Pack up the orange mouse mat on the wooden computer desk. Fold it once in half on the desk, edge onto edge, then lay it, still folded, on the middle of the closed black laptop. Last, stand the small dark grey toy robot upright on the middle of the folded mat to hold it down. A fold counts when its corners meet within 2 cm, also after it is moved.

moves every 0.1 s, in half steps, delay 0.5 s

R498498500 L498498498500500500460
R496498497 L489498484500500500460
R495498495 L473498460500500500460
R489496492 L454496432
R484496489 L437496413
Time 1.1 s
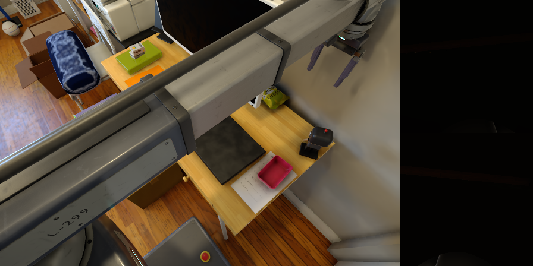C559 R637621297500600500561500421080e617558282 L585621364500600500561500421080e565558349

R479496484 L426496408500500500461
R475498481 L420498409
R474498479 L414498418500496500500
R472498478 L406498427500492500500
R473498481 L407498445500482500500
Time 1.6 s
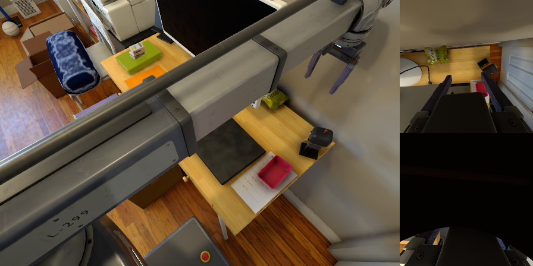C559 R636621297500600500561500421080e616558281 L579621355500600500561500421067e560558342

R473498481 L409498466500470500500
R477498483 L415498486498462500500
R480498486 L420498501498458500500
R488498489 L426498512500458502500
R491498492 L429498521500458502500
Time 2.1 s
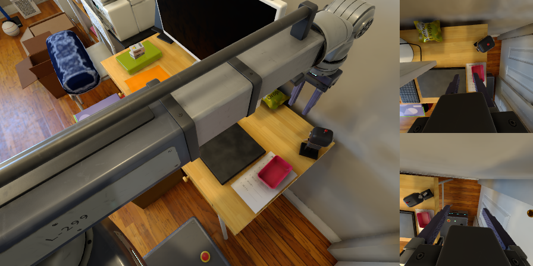C559 R630621292500600500562500421080e611558277 L558621335500600500564500423033e540558322

L429498529500460500500
L428498537500460500500
L426498545500460500500
L425498553500458500500
L421498562500458500500
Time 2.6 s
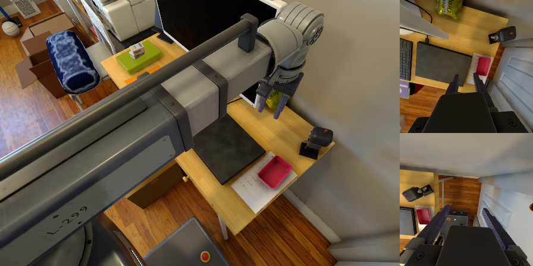C559 R625621288500600500561500421080e606558273 L538621334500600500586500448033e520558317

L419498570502458502500
L418498578502460502500
L419498584502462500500
L420498588500466500500
L422498589500468500500
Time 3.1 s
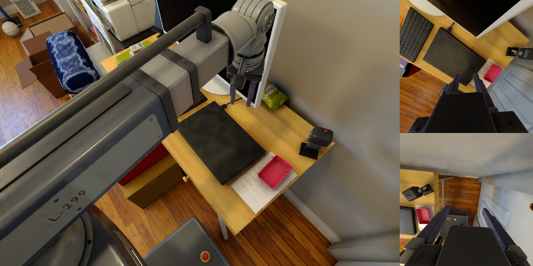C559 R625621288500600500561500421080e605558273 L520621344501600500598499481033e505558324

L424498589500470502500
L426498590502472502500
L427498594502476500500
L429498594502478500500
L431498595500480500500
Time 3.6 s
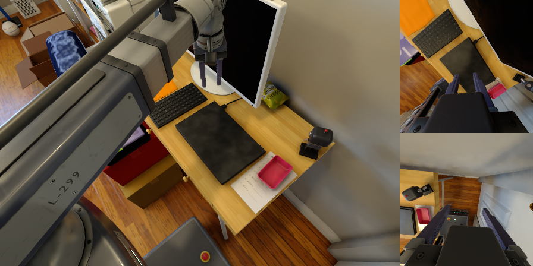C559 R625621288500600500561500421080e605558273 L500621364501600500599499513033e489558340

L431498595500480502500
L432498597502482500500
L432498597502484500500
L432498597502486500500
L434498597500486502500
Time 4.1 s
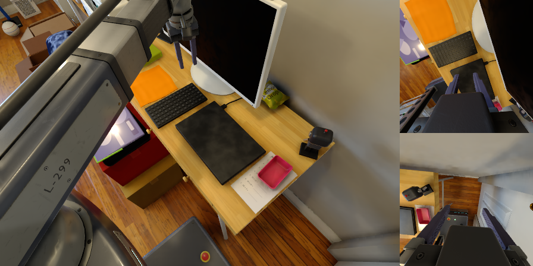C559 R625621288500600500561500421080e605558273 L482621387501600500594500535033e475558361

L434498599500488500500
L436498598500488500500
L445498585502492500500
L459498563502494500500
L475496536
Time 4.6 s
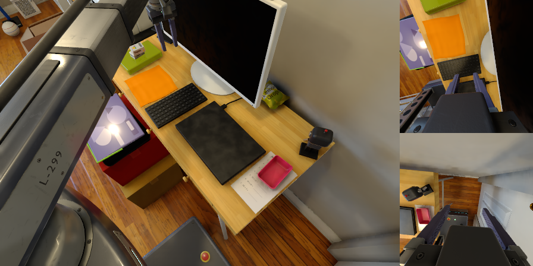C559 R625621288500600500561500421080e605558273 L465621411500600500588500548033e462558384

L489496514
hold
hold
hold
hold
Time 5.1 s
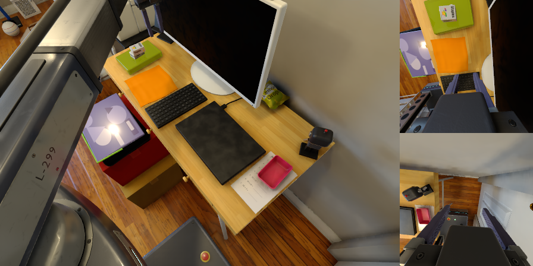C559 R625621288500600500561500421080e605558273 L452621432501600500584499555033e450558406

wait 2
L503498496
R501504496e500506498 L501504496e502506500
R501514496e500516498 L500512498e502516500
R500526498e500528500 L500526498e502528502
R500536500e500538500 L500536498e502538502
R500548500e500544500 L500546498e502544500
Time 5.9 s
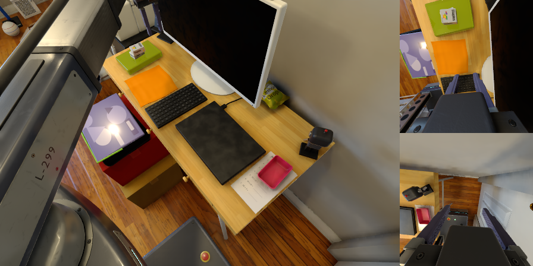C559 R625621288500600500562500421080e605558273 L451621433501600500584499555033e449558408

R500556498e498548500 L500554500e502548502
R498562498e498550500 L500560500e502550502
R500560498e498550500 L500558498e502550502
R500560498e500548500 L500560498e500548500
R500558498e500548500 L500558498e500548500
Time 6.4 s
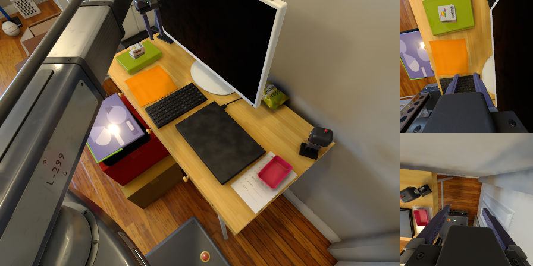C559 R625627288500600500561500421080e605563273 L451627433500600500584499555033e449563407

R500562498e500548500 L500560498e502548500
R500562498e500548500 L498560498e500548500
R500560498e500548500 L498560498e500548500
R500560498e500548500 L500560498e502548502
R500560498e500548500 L500558498e502548502
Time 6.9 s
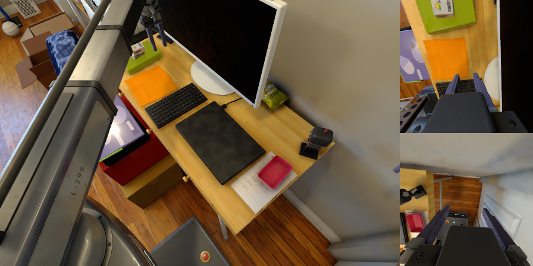C559 R625639288500600500561500421080e605575273 L452639433500600500584499555033e449575407

R500562500e500548500 L500560498e502548502
R500558500e500548500 L500558500e502548502
R498560500e498548500 L500558500e502548502
R498560498e498548500 L500560498e502548502
R500560498e500548500 L500560498e502548500
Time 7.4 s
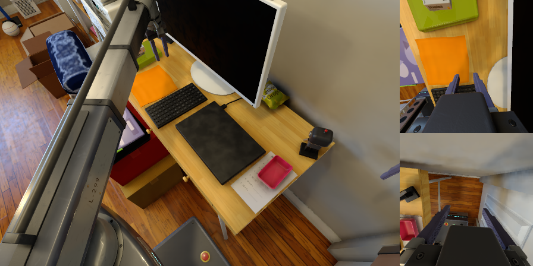C559 R625652288500600500561500421080e605588272 L451652433500600500584499555033e449588407

R500560498e500548500 L500560498e502548500
R500558498e500548500 L500558500e502548502
R500552498e500548500 L500552498e500548500
R500542498e500544500 L500542498e500544500
R500528498e500530500 L500526498e500530500
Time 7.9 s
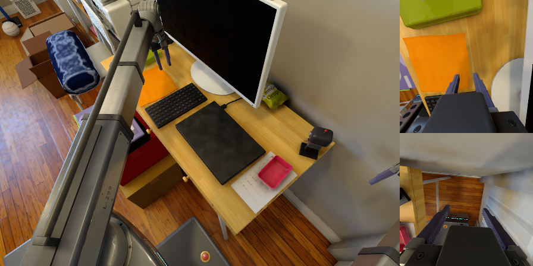C559 R625664288500600500561500421080e605600273 L451664433500600500584499555033e449600407

hold
hold
hold
L494498509500500502500
L490498518
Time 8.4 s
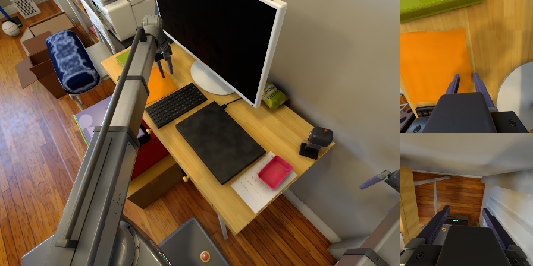C559 R625676288500600500561500421080e605613272 L452676433501600500584499555033e449613407

L491498517
L497498507
hold
hold
hold
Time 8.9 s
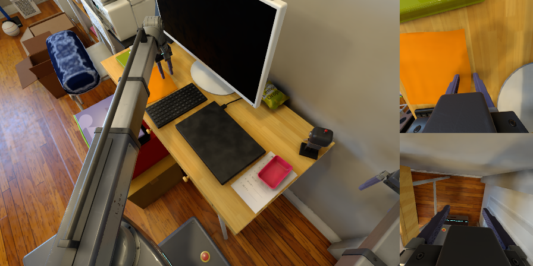C559 R625677288500600500561500421080e605614272 L451677434500600500584500555033e449614408

hold
R500500500
R500502500 L500500498
R500504500 L500502498
R500506498 L500504498
R500506498 L500506498
R500508498 L498506500
R500508498 L498506500
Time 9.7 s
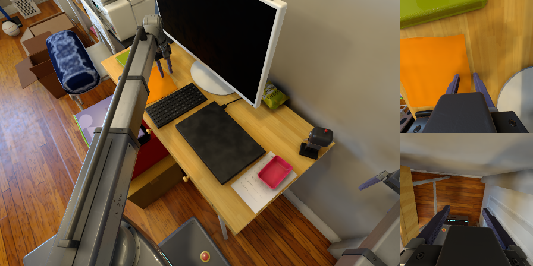C559 R625677288500600500561500421080e605614272 L450677435500600500584500555033e449614410

R500508498 L500508500
R500508498 L500508498
R500508500 L500508498
R500508500 L500506498
R500496500e500498500 L500496500e500498500
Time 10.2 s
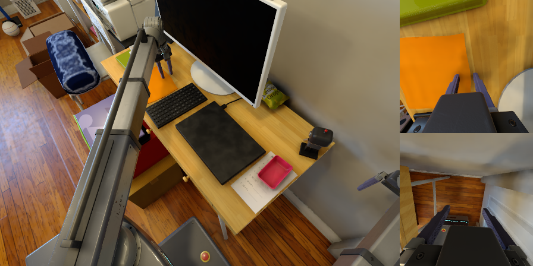C559 R625679288500600500561500421080e605616273 L450679435500600500584500555033e449616410

hold
hold
hold
L500498498
hold
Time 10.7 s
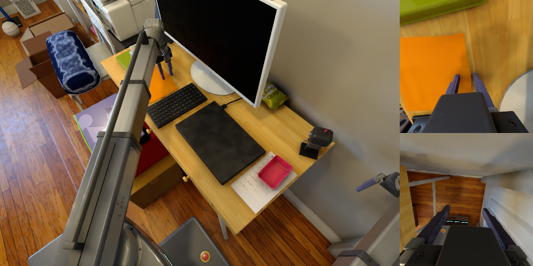C559 R625681288500600500561500421080e605618273 L450680435499600500584501555032e449618411

R500500498
L500500498
hold
hold
L495500495500500498489
L491500492500500498478
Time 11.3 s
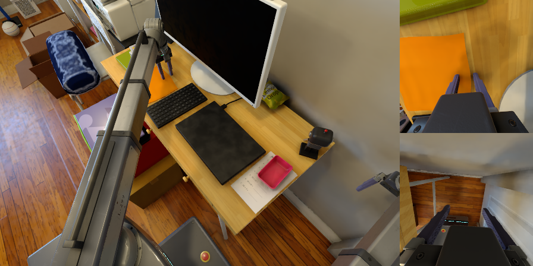C559 R625680288500600500561500421080e605617272 L450680435500600500584500555033e449617410

L487500491
L487500491500500500467
L489500492
L493500495
hold
R500500500
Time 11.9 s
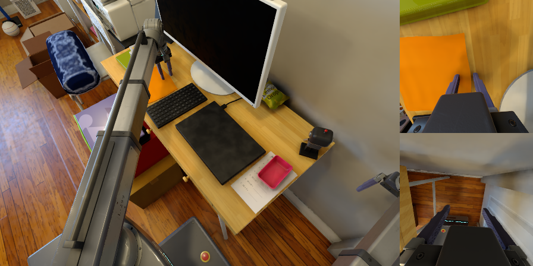C559 R625680288500600500561500421080e606618272 L449680435500600500584500555033e448618410

hold
hold
hold
R500496500 L502496500
R500490500e500490500 L502490500e498490500
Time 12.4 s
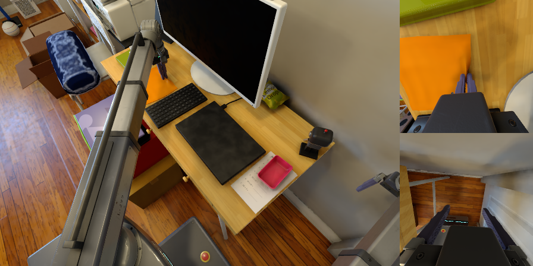C559 R625680288500600500562500421080e605618272 L447680433500600500584500555004e446618408

R500484500e500484500 L500484500e498484500
R500484500e500486500 L500484500e498486500
hold
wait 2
R500498498 L500496498506500491500
L498494498512500482500
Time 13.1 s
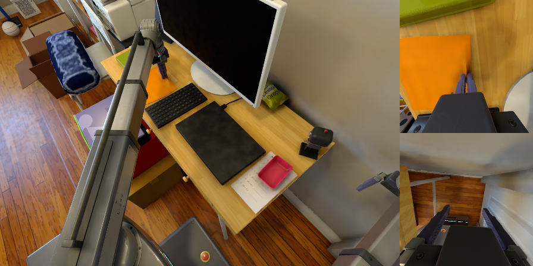C559 R625679288500600500561500421080e605616272 L447679433500600500584500555004e446616408

L495490495517500473500
L493484495521500467500
L491478492523500466500
L489472492523500464500
L485466491523500464500
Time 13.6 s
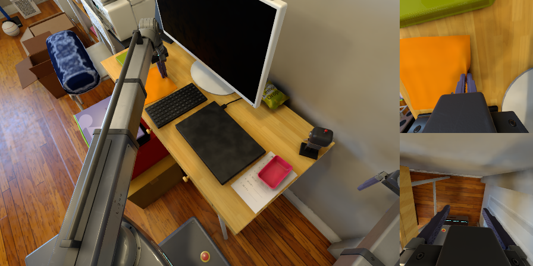C559 R625678288500600500562500421080e605615273 L447678434503600502584496555004e445615408

L482460488523500466500
L475454483523500466500
L470448478523500466500
L458446474523500466500
L449448468520500469500
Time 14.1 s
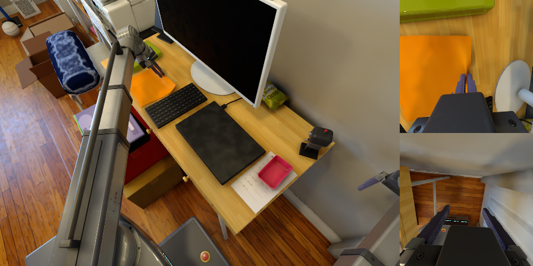C559 R625678288500600500561500421080e606615272 L445674432530593519578464551003e430615396

L441466460
L435490457503500496500
L437520459491500513500
L444540463483500525500
L457550471479500533500
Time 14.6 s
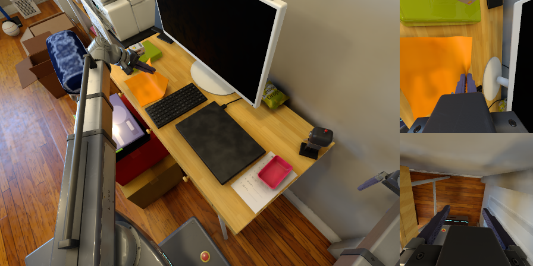C559 R625678288500600500561500421080e605615272 L437663427555576536564435541003e411615382

L468550477477500536500
L474544485477500536500
L480538488477500536500
L484532489477500536500
L488526489477500536500
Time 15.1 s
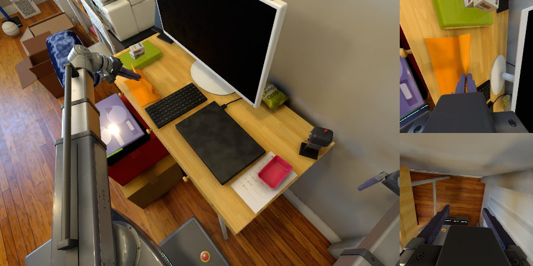C559 R625678288500600500561500421080e606615272 L422666418551580533567440544003e398615373

L489518492477500536500
L493512495479500535500
L497506495483500527500
L497500495488500520512
L495498495494500511500
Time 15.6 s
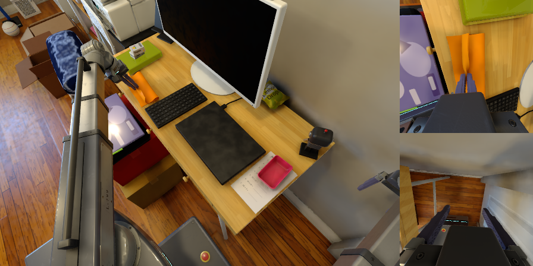C559 R625678288500600500562500421080e605615272 L417676415524596515580472552003e406615379

L491498492497500506525
L487498491
L485498491500500500526
L486498489
L488498489500500500521
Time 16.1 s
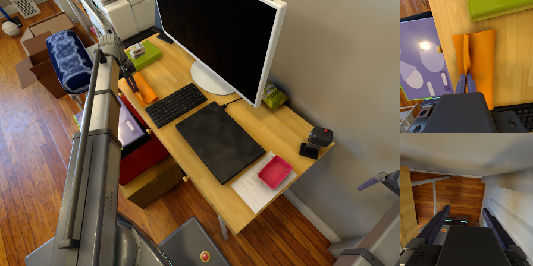C559 R625678288500600500561500421080e605615272 L415678413501600501584499554004e418615388

L488498489
L487498491
L491498494
hold
hold
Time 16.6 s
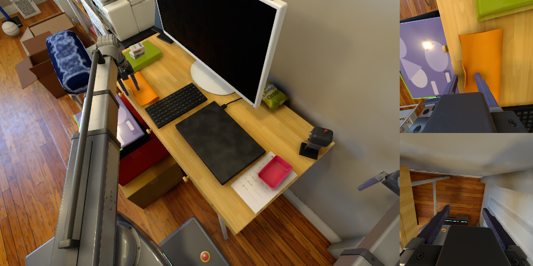C559 R625678288500600500561500421080e605615272 L412678411500600500584500555046e416615387

hold
R500494498 L500492498
R500482498e500484500 L500482498e498484500
R500470498e500472500 L500470498e498472500
R500468498e500470500 L500466498e498470500
R500478500e500480500 L500476498e500480500
hold
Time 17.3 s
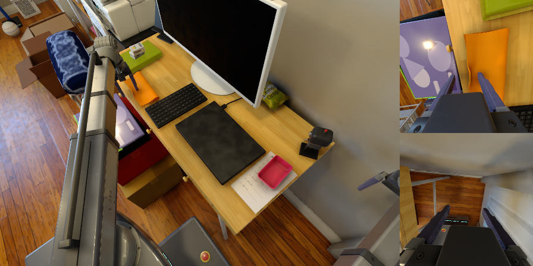C559 R625678288500600500561500421080e605615272 L410678410500600500584500554055e414615385

hold
R500500498
hold
hold
L524498515503500494500
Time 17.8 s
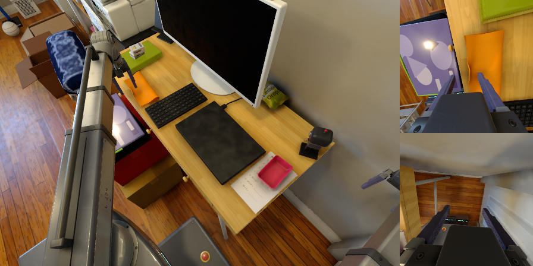C559 R625673288500600500561500421080e605610272 L410673410500600500584500554055e414610385

L544498527506500491500
L539498522
L517498507
hold
hold
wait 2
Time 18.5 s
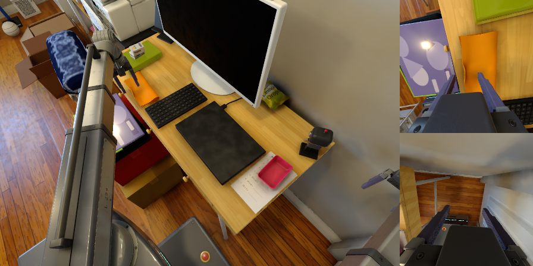C559 R625673288500600500561500421080e605610272 L414673413503600502584497555055e416610387

R500502500 L500500498
L500502498
R500504500 L500504500
R500504498 L500504500
R500506498 L500506498
R500506498 L500506498
R500508498 L500506498
